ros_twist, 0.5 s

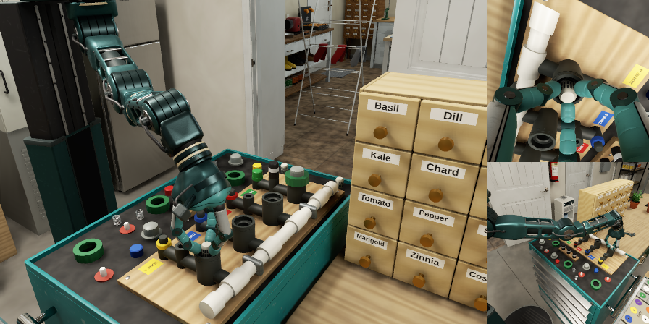R 582 -432 77, 0 -1 -100, -92 40 0, 20, tips 0 -18 152, 16 9 152, -16 9 152. Base. Camera 846 -947 504, -31 85 -42, 94 33 -4

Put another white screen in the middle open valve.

twist: {linear: {x: 0.007, y: 0.116, z: 0.048}, angular: {x: 0.00, y: 0.00, z: 0.28}}
gripper: {position: 0.036}
thumb: {thumb_x: 0.000, thumb_y: -0.015, thumb_z: 0.001}
index: {index_x: 0.013, index_y: 0.007, index_z: 0.001}
middle: {middle_x: -0.013, middle_y: 0.007, middle_z: 0.001}
cmd_vel: {linear: {x: 0.000, y: 0.000}, angular: {z: 0.000}}
